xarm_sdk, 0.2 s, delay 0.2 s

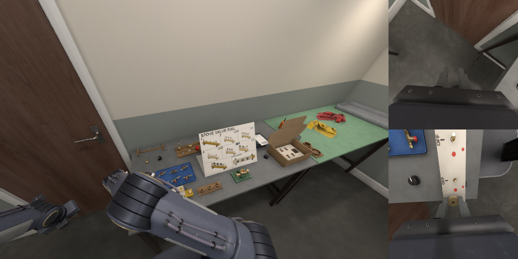R 415 169 97, 0 0 -100, -100 -1 0, 24. L 435 422 131, 33 20 -92, 50 -86 0, 24. Base. Head -20 39. Camera 53 -27 799, 73 -27 -62, -34 -94 0
right.set_servo_cartesian([415.3, 169.3, 97.3, 179.8, -0.2, -89.4])
right.set_gripper_position(184)
left.set_servo_cartesian([435.1, 422.0, 130.9, -179.8, -22.7, 30.1])
left.set_gripper_position(182)
base.move(0.0, 0.0, 0.0)
head.move(-20.0, 38.6)

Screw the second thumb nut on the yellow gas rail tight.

right.set_servo_cartesian([416.0, 169.3, 97.4, 179.9, -0.2, -89.2])
right.set_gripper_position(300)
left.set_servo_cartesian([435.3, 422.0, 130.7, -179.7, -22.7, 30.0])
head.move(-19.9, 38.6)
